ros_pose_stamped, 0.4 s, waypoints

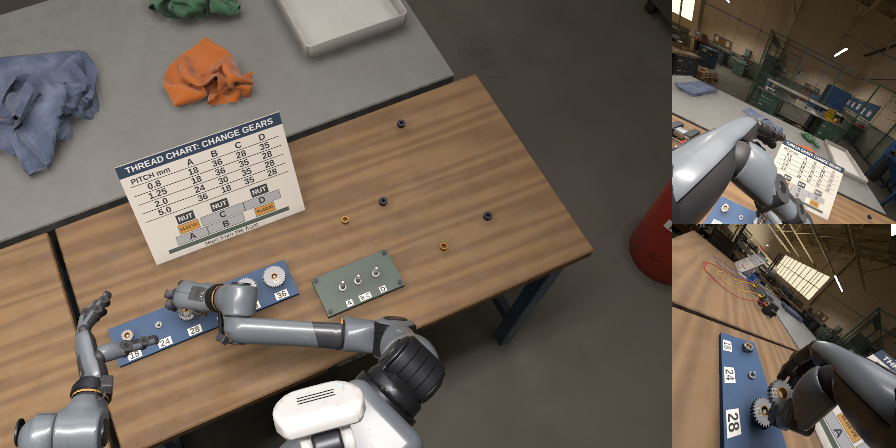R 604 -47 952, 28 10 -96, 82 49 29, 34, tips 17 20 123, 26 71 125, 6 70 124, -13 42 57. L 485 82 1364, 15 -88 -45, -99 -15 -4, 96, tips 17 13 122, 29 -106 124, 6 -107 125, -18 -107 121. Base. Camera -73 108 2581, 32 -32 -89, -69 -72 0
right_pose: {position: {x: 0.6038, y: -0.0469, z: 0.9523}, orientation: {x: 0.491, y: 0.859, z: 0.113, w: 0.098}}
right_gripper: {position: 0.0342}
right_thumb: {thumb_x: 0.0168, thumb_y: 0.0201, thumb_z: 0.1232}
right_index: {index_x: 0.0258, index_y: 0.0714, index_z: 0.1245}
right_middle: {middle_x: 0.0056, middle_y: 0.0702, middle_z: 0.1243}
right_ring: {ring_x: -0.0135, ring_y: 0.0419, ring_z: 0.0569}
left_pose: {position: {x: 0.4854, y: 0.0823, z: 1.3639}, orientation: {x: 0.638, y: -0.566, z: 0.408, w: 0.326}}
left_gripper: {position: 0.0960}
left_thumb: {thumb_x: 0.0168, thumb_y: 0.0126, thumb_z: 0.1220}
left_index: {index_x: 0.0291, index_y: -0.1059, index_z: 0.1235}
left_middle: {middle_x: 0.0056, middle_y: -0.1069, middle_z: 0.1246}
left_ring: {ring_x: -0.0180, ring_y: -0.1070, ring_z: 0.1210}
base: {forward: 0.0000, left: 0.0000, turn_left: 0.000}

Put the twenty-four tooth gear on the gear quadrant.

right_pose: {position: {x: 0.5587, y: -0.1178, z: 0.9628}, orientation: {x: 0.529, y: 0.808, z: 0.185, w: 0.181}}
right_gripper: {position: 0.0186}
right_thumb: {thumb_x: 0.0176, thumb_y: 0.0353, thumb_z: 0.1198}
right_index: {index_x: 0.0248, index_y: 0.0628, index_z: 0.1226}
right_middle: {middle_x: 0.0056, middle_y: 0.0627, middle_z: 0.1222}
right_ring: {ring_x: -0.0132, ring_y: 0.0411, ring_z: 0.0573}
left_pose: {position: {x: 0.4859, y: 0.0835, z: 1.3636}, orientation: {x: 0.638, y: -0.565, z: 0.408, w: 0.326}}
base: {forward: 0.0000, left: 0.0000, turn_left: 0.001}
